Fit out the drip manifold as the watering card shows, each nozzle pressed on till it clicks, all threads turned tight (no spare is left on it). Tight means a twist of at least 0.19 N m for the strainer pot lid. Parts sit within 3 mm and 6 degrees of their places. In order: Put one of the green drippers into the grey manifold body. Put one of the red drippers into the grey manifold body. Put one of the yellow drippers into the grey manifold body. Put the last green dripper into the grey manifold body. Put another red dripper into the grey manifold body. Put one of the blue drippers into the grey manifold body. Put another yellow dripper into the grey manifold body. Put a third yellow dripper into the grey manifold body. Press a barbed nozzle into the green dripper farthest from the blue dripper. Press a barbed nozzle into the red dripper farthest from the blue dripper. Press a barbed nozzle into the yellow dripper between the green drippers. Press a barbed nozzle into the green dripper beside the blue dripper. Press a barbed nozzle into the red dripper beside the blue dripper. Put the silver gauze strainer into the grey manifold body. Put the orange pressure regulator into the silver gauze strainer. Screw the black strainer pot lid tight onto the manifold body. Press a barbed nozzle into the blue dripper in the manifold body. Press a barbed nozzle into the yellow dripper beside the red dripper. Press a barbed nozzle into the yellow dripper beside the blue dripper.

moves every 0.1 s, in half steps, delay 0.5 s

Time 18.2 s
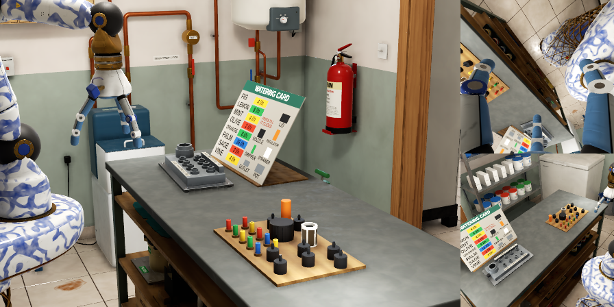C514 R432577606500600499425500567142t500418647i571541647m429541647e354509624

hold
B503500495
B509501484
B518503468
B527504453
B534504441
B538503434
B539504430
B540504429
B537504435
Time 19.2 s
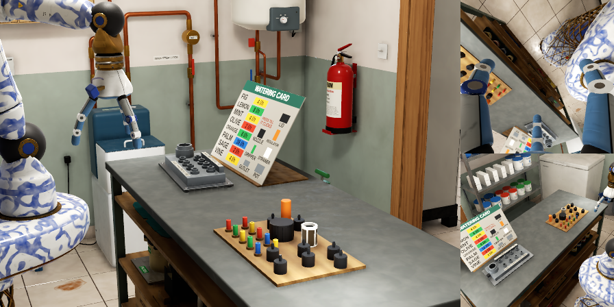C514 R434577606500600499431501573142t500418647i571541647m429541647e357509630

B532503445
B524503457
B516502472
hold
hold
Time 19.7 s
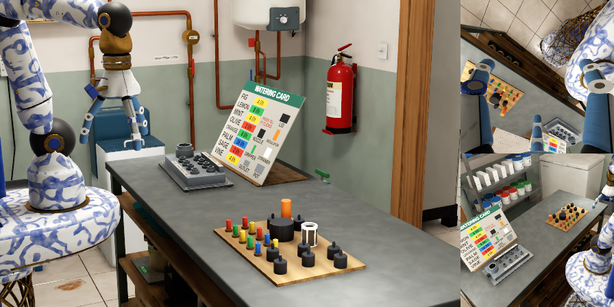C514 R438577604500600499451501587142t500418647i571541647m429541647e369509646

hold
hold
hold
hold
R500498500
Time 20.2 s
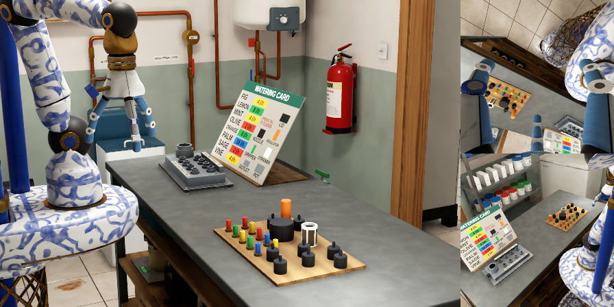C514 R440577602500600499459500591142t500418647i571541647m429541647e375509651

R500488500t500506500i495497500m505497500
R500474500502500499500t500512500i490494500m510494500
R503458501502498499500t500511500i490494500m510494500
R508448503502496499500t500509499i491495499m509495499
R519446510500494500500t500506500i491495500m509495500
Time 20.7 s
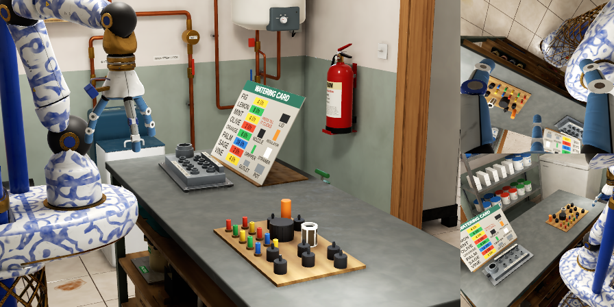C514 R440577602500600499459500591142t500418647i571541647m429541647e375509651

R530456516500494500500t500505500i490495500m510495500
R541474523t500506500i490494500m510494500
R550494528501496502500t500507500i490494500m510494500
R554512528500494500500t500508500i490494500m510494500
R553522526500494500500t500508500i490494500m510494500
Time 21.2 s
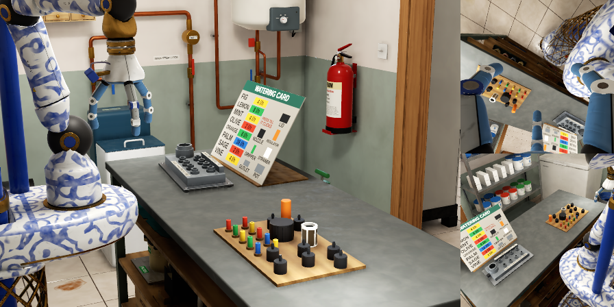C514 R441566603500600500457500590116t500433647i557533647m443533647e376508651

R546528525502496499500t500508500i490494500m510494500
R546530525501496497500t500508500i490494500m510494500
R546534525499496498500t500509500i489494500m511494500
R544536524500496500500t500510500i489494500m511494500
R544538524500494500500t500512500i489494500m511494500
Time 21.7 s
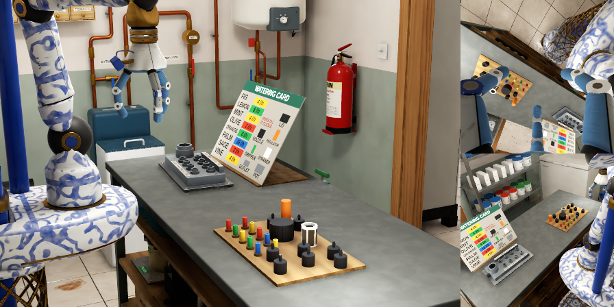C514 R454565610499600500453500588086t500443647i542524647m458524647e385507652

R543538522499494498500t500512500i495497500m505497500
R541540523499496498500t500512500i496497500m504497500
R538542521499496498500t500512500
R538542521501494497500t500508497i487492495m513492495
R538542520t500502500i499500500m501500500
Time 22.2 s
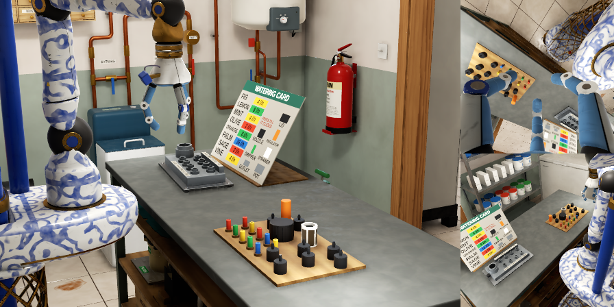C514 R466574616499600500449499586053t500458647i527516647m473516647e396506655

R538544520500496500500t500504499i496498498m504498498
R536546520500494500500t500501501i505503502m495503502
R535546518499494498500
R535546518499496498500
R533548517499496498500
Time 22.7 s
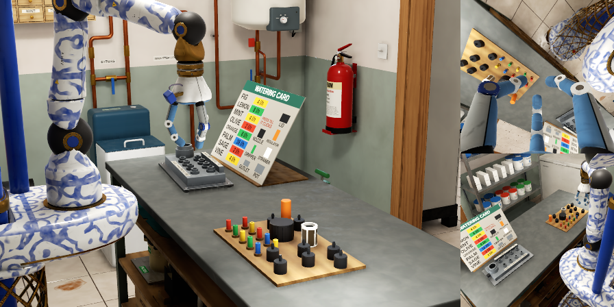C514 R477586622500600500445500584028t500473645i517510645m483510645e407506659

R533550517499496498500
R530550516501496497500
R530552516500494500500
R527552515500494500500
R527554513499496498500
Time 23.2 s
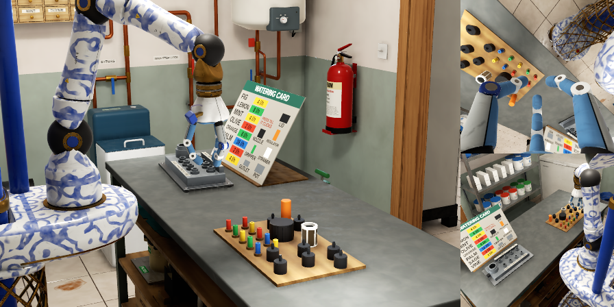C514 R486598627499600500441500581034t500474646i522512647m478512647e419509664

R521556511499496498500
R520556512499494498500
R516558509
R513560506499496498500
R510560505500494500500e532518488
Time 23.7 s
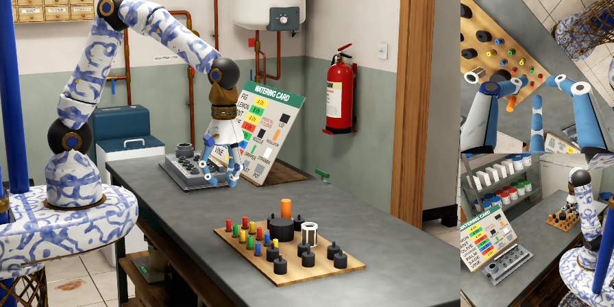C514 R494612631499600500438500578035t500474646i522513647m478512647e431513667

R505556502e525514475
R503546501501498497500e517510476
R500532500e511508485
R498516501e505504491
hold
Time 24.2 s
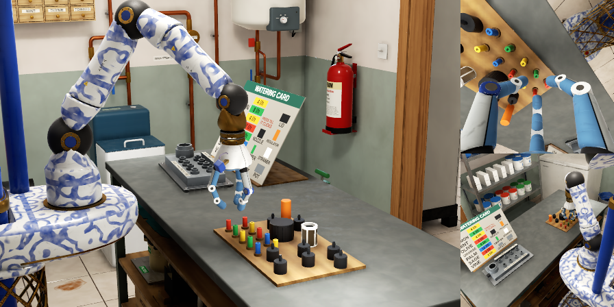C514 R498628634499600500434500575035t500474646i522513647m478512647e441519667

hold
hold
R503504503t500502500i498499500m503499500
R504510505t500504500i496498500m504498500e506504493
R503514503m504498500e506504489
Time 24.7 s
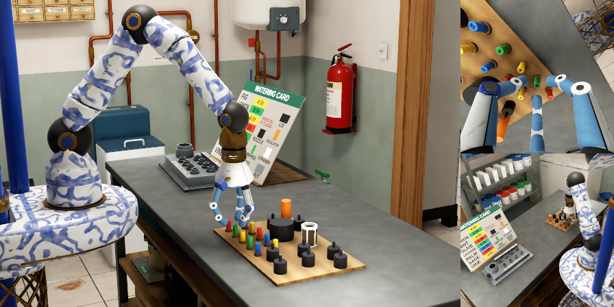C514 R498636634500600500433500574035t500474646i522513647m478512647e444520663

R500516500t500504500i496497500m504497500e506504489
R500514500t500504500i496497500m504497500e506506493
R500510500t500504500i496497500m504497500
Rt500504501i495498500m505497500
Rt500504501i495498500m505498500
Rt500505500i495498500m505498500
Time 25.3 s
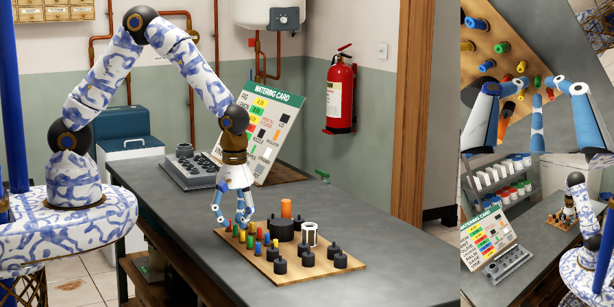C514 R499638634500600500433500574027t500478646i519511647m482511647e445521662

R500498500t500506500i495497500m505497500
R500488500t500506500i495497500m505497500
R499472503t500501499i498499499m502499499
R496452512500498500500t500504497i494496496m506496496
R493440531t500507495i490494493m510494493
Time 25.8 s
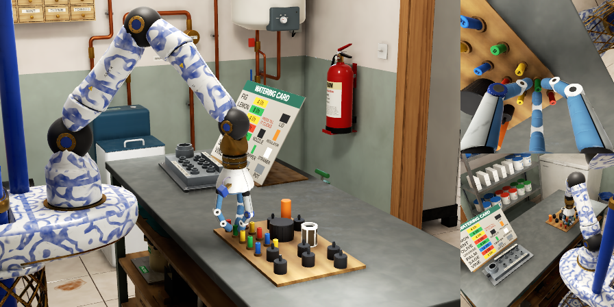C514 R499640634500600500433500574014t500484647i513507647m488507647e446522661

R485440566501498502500t500509496i488493493m512493493
R478450599501496502500t500509496
R476464619i489494494m511494494
R472476627501496502500
R471484629
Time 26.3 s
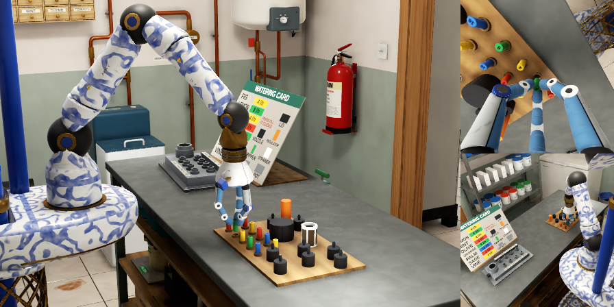C514 R499634635500600500433500574008t500487647i510506647m490506647e442519662

R472488631501496502500
R470492632
R472494631
R472496631503496501500
R470498632e493504542
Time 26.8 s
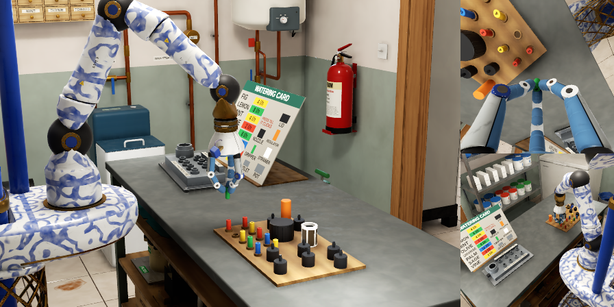C514 R493622661500600500431500572007t500487646i509506647m491505647e428512669

R470500632502496499500
R472500631
R472500631501496502500
R473502629
R472504631502496499500
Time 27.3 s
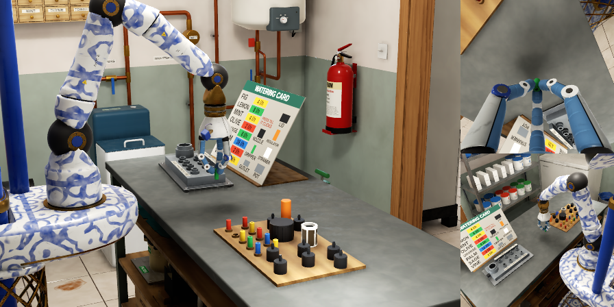C514 R485620699500600500428500570007t500487646i509506647m491505647e422511679

R472506631
R472506631502498499500e505536569
R471508629503496501500e504542571
R472510627e504548569
R474510620502496499500
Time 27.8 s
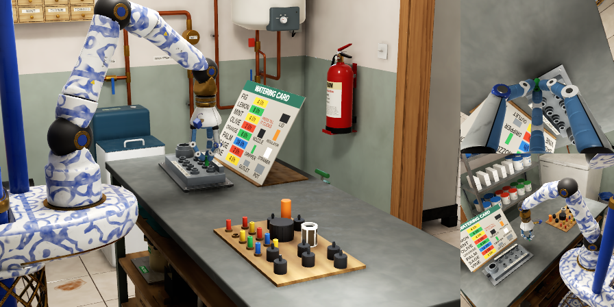C514 R478621734500600499427500568007t500487646i509506647m491505647e423516694

R478510603
R483510584502498499500
R490512557i490493494
R496512534
R500506515
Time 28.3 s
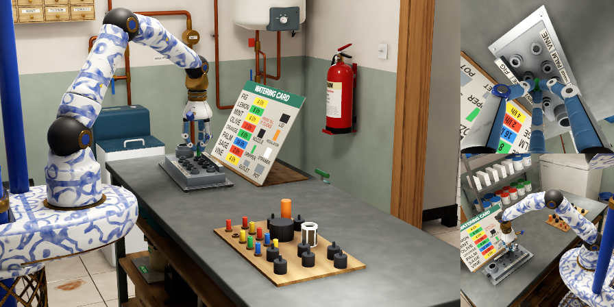C514 R470622768500600499425500566007t500487646i509506647m491505647e424528712

R500502504
hold
hold
hold
hold
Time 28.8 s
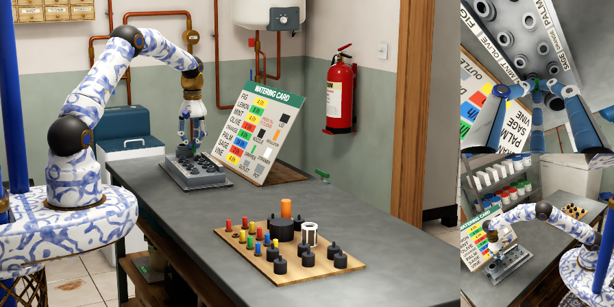C514 R467625785500600499424501565007t500487646i510506647m491505647e425537721

R502498499
R504498499
hold
hold
hold
R502502499
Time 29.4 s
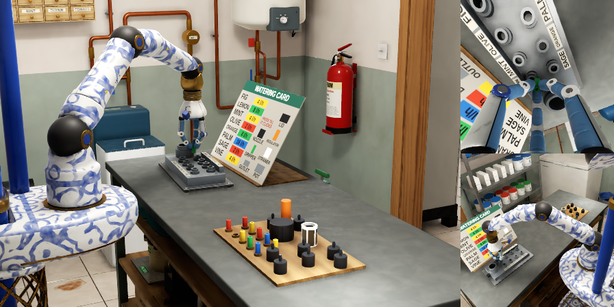C514 R467625786500600500424500565007t500487646i510506647m491505647e425537721

R504504500
R507504502
R510506503
R510506503
R507506502
R504504500
R502506499
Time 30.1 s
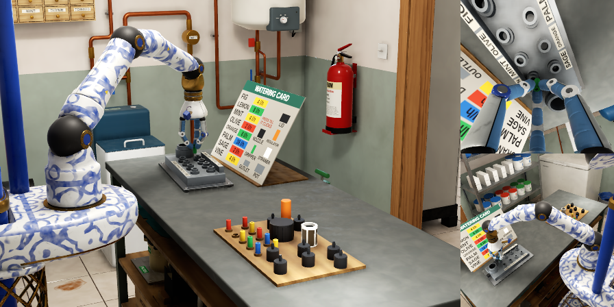C514 R468626786500600500424500565007t500487646i510506647m491505647e426537721

R500508500
R500510500
R500512500
R499512498
R499510498
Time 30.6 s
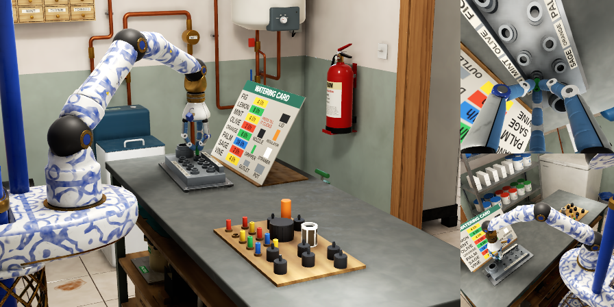C514 R470627786500600500424500565007t500487646i510506647m491505647e427539722

R500510500
hold
hold
hold
R500500500t500506497i492494495m508496495
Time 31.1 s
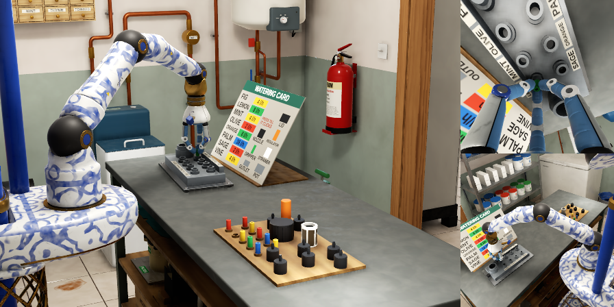C514 R470631786500600500424500565007t500487646i510506647m491505647e427540722

R500502500t500502499i497498499m503499499
Rt500499500i501500500m499500500
Rt500499500i501501500m499501500
Rt500498500i502501500m498501500
Rt500498500m498501500
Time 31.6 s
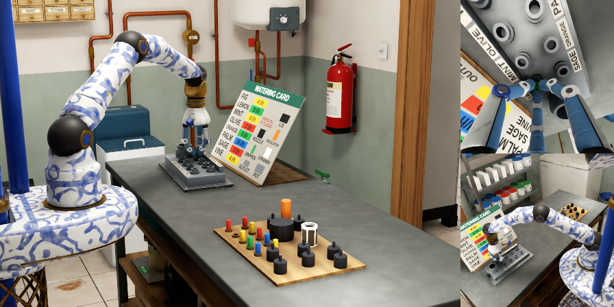C514 R470632786500600500424500565007t500487646i510506647m491505647e427540723

Rt500494500i505503500m494503500
R500498500t500493500i508504500m492505500
R500488500
R502474495
R507464474m498501500
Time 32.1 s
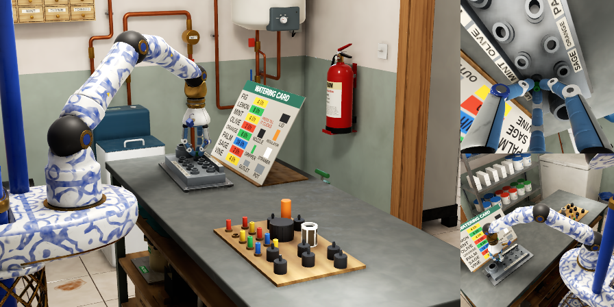C514 R470632786500600500424500565011t500485647i512507647m489507647e427540723

R515460449500502500500
R521470417
R527482393500502500500e494444440
R534492377500504500500e494446436
R534498373e499454436
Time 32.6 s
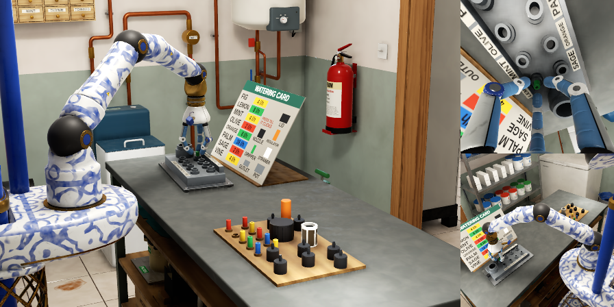C514 R470629785500600500424500565028t500478647i519511647m481511647e427537720

R533502371498504501500
R533504369
R533506371498502501500
R534508373498504501500
R536508372
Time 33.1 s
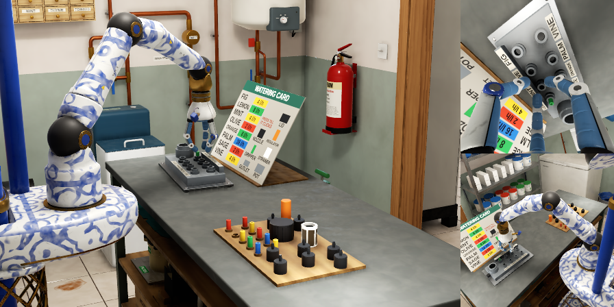C514 R476623760501600501425500567029t500478647i520511647m481511647e426523704

R534508373498502501500
R534510373498504501500
R534512373e513496467
R534514373
R534514373499504498500
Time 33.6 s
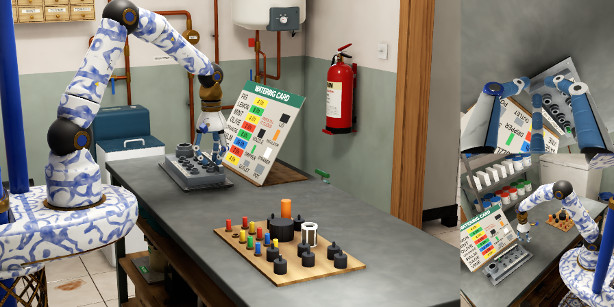C514 R485625725500600501427500569029t500478647i520511647m481511647e427516689

R534514373
R532516374498504501500
R533516375498504501500
R531516383
R525516400497502499500
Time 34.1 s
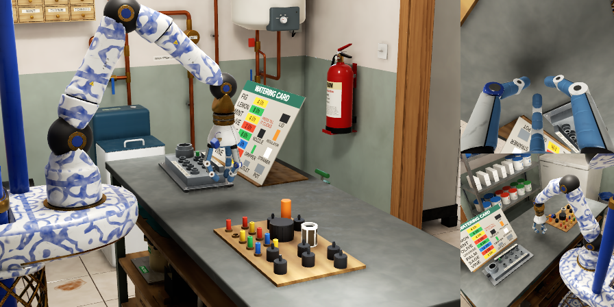C514 R493628695500600501429499570029t500478647i520511647m481511647e431515680

R522516418
R515514445499502498500
R508512467499502498500e515510494
R503508486
hold
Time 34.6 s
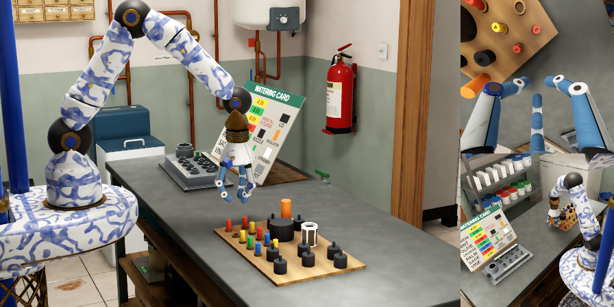C514 R502632659499600501431499572029t500478647i520511647m481511647e441519668

R500500500
hold
R500502500t500503500i496499500m503498500
R500510500t500505500i495497500m505497500
R499518498t500505500i495497500
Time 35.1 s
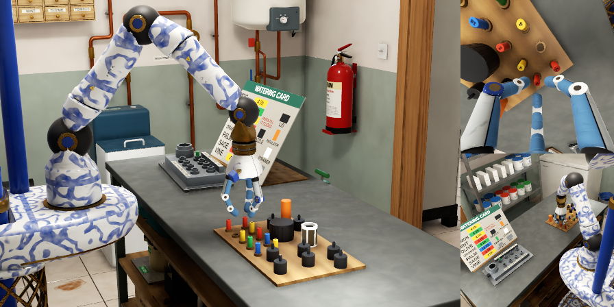C514 R505636648500600500432500573029t500478647i520511647m481511647e445521665

R499520498t500505500i495497500m505497500
R500516500t500505500i494497500m505497500
R500508500t500505500i494497500m505497500
Rt500505500i494497499m505497499
R500500500t500505500i494497499m505497499
R500498500t500503498i495497497m504497497
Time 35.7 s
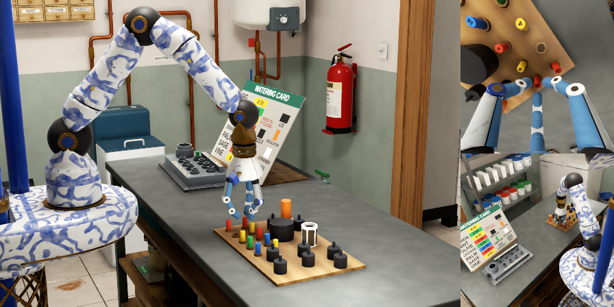C514 R505638648500600500432500573019t500483647i515508647m485509647e446522665

R500488500t500505497i491495495m509495495
R498478505t500508495i488492492m513493492
R489470528i489493493m512494493
R481468555
R471472584i489494493
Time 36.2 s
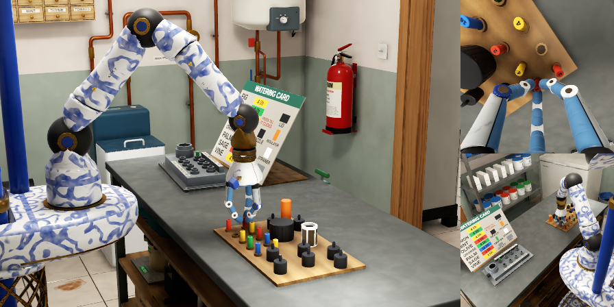C514 R505640648500600500432500573008t500488648i510506648m489507648e447523665

R462478605501498502500m511494494
R457480616
R455482621
R456484623
R456486623e466490539
